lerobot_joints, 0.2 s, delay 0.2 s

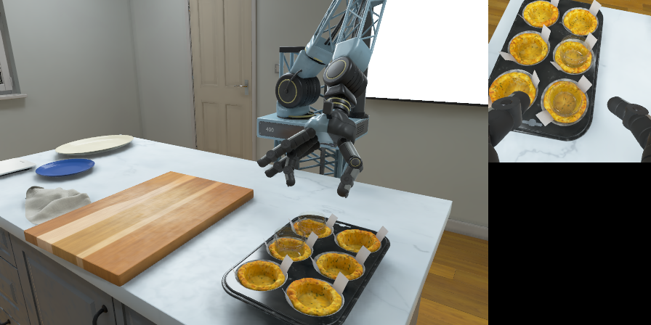R joints -80 32 -49 123 151 1 -26, 651 357 146, 66 7 -75, 14 -99 3, 94, tips 0 -60 176, 30 125 157, 0 57 178, -30 125 157. Torso joints 573. Camera 1339 657 428, -77 -56 -30, -58 81 -1
{"j1.pos": -80.1, "j2.pos": 32.5, "j3.pos": -49.4, "j4.pos": 122.9, "j5.pos": 151.4, "j6.pos": 0.7, "j7.pos": -26.5, "grip.pos": 62, "thumb_x.pos": 0.0, "thumb_y.pos": -60.2, "thumb_z.pos": 176.1, "index_x.pos": 30.3, "index_y.pos": 124.7, "index_z.pos": 156.7, "middle_x.pos": 0.0, "middle_y.pos": 57.1, "middle_z.pos": 178.1, "ring_x.pos": -30.3, "ring_y.pos": 124.7, "ring_z.pos": 156.7, "t1.pos": 572.6}

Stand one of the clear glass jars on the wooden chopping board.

{"j1.pos": -76.0, "j2.pos": 32.1, "j3.pos": -44.7, "j4.pos": 120.6, "j5.pos": 151.4, "j6.pos": -2.6, "j7.pos": -26.1, "grip.pos": 62, "thumb_x.pos": 0.0, "thumb_y.pos": -60.3, "thumb_z.pos": 176.2, "index_x.pos": 30.3, "index_y.pos": 125.4, "index_z.pos": 156.4, "middle_x.pos": 0.0, "middle_y.pos": 57.4, "middle_z.pos": 178.1, "ring_x.pos": -30.3, "ring_y.pos": 125.4, "ring_z.pos": 156.4, "t1.pos": 572.6}
